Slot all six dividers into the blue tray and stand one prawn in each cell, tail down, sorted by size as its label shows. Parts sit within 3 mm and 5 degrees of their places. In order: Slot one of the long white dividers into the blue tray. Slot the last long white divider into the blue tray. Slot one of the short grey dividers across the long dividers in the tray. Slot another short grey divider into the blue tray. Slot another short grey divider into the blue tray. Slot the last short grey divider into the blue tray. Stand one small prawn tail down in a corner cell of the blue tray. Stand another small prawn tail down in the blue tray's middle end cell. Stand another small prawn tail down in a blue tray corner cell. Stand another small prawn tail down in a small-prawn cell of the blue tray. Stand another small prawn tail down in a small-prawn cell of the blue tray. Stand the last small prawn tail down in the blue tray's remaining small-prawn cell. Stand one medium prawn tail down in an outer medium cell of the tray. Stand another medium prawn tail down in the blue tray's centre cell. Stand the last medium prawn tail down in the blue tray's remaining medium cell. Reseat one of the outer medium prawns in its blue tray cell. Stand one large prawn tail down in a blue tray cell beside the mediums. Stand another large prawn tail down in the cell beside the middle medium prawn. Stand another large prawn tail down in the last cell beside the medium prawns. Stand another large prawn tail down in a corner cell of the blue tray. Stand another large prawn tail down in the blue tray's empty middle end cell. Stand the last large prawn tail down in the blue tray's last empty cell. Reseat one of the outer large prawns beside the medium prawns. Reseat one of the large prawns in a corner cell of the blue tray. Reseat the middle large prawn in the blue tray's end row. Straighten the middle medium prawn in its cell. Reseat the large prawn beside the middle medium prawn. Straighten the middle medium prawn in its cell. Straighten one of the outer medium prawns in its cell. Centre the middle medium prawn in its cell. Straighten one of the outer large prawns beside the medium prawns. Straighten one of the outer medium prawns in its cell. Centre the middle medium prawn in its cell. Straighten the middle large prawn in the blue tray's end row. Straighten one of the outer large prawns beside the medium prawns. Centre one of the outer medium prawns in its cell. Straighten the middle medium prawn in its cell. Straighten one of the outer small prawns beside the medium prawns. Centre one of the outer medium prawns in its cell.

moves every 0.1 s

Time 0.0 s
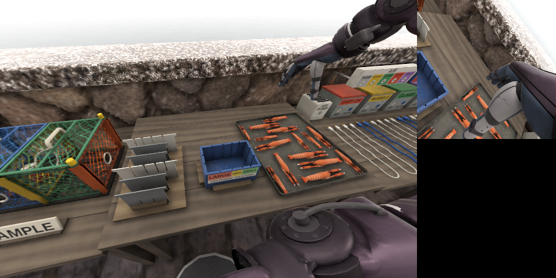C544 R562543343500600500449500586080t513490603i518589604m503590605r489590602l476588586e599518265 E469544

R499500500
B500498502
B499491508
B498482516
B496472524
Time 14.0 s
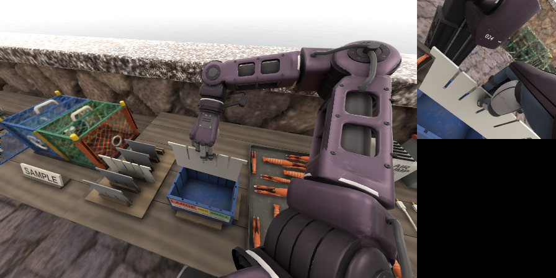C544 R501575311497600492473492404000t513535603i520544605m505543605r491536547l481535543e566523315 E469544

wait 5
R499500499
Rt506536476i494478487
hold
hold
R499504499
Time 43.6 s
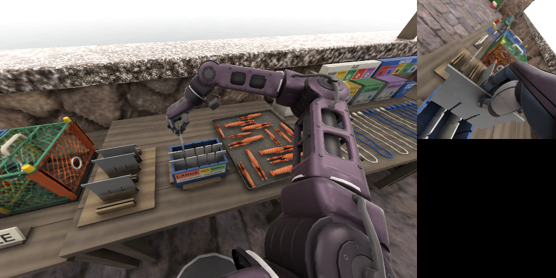C544 R477576337492600498404492475000t512534603i520543605m505544604r492536547l481535543e563540323 E469544

hold
hold
R499505499499503499500
R499511499499505500500
R499515499499505500500
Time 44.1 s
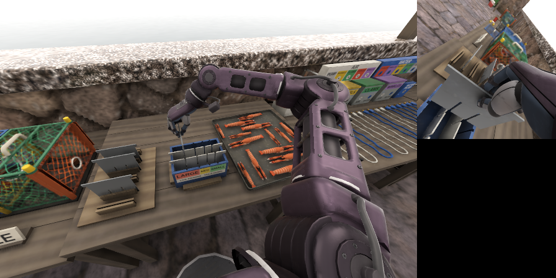C544 R477579337492600497403492478000t512534603i520543605m505544604r492536547l481535543e564540323 E469544

R500515499499504500500
R499514498
R499511498
R499506499
R500502499
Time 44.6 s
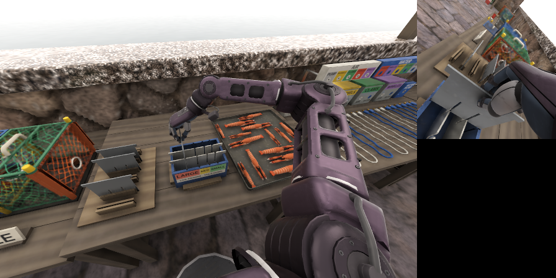C544 R477584337492600497402491481000t512534603i520543605m505544604r492536547l481535543e564543323 E469544

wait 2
R499500499
R499501498
R499503498
R500504499
R500504499i493478486
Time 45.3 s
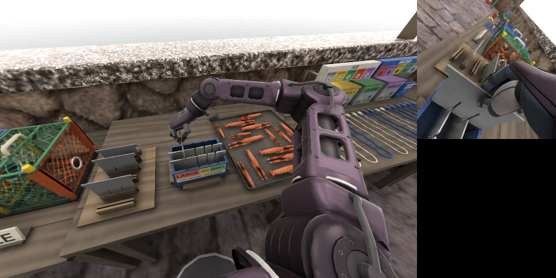C544 R477586337492600496402491481000t512534603i520543605m505544604r492536547l481535543e564544323 E469544

R500504499
hold
hold
hold
R499506499
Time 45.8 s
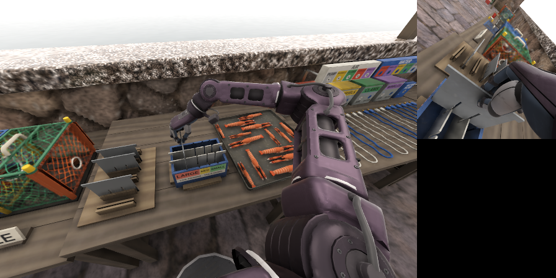C544 R477587337492600497402491481000t512534603i520542605m505544604r492536547l481535543e565544323 E469544

R499514499
R499525499e500508501
R500531499e500509501
R500535498e498512502
R500534498e498513502
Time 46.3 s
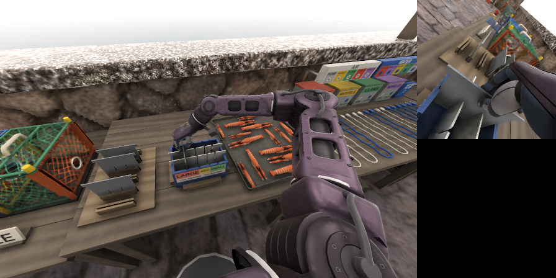C544 R477601337492600496402492481000t512534603i520542605m505544604r492536547l481535543e564548323 E469544

R499529499e497511502
R500522499
R500515499
R500511499t506529484i495483491m499487493
Rt502511496i498494497m499495498
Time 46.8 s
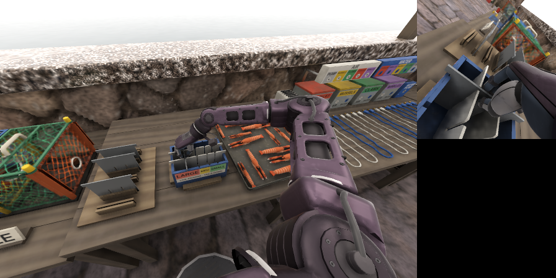C544 R477610337492600497402491481000t512534603i520543605m504544605r492536547l481535543e563552324 E469544

Rt500499500i500501500m500501500
Rt500497500i500503500m501503500
Rt500496500i500505500m501505500
Rt500492500i501509500m501508500r500498503l501498502
Rt500494500i500508500r500499503l501498503
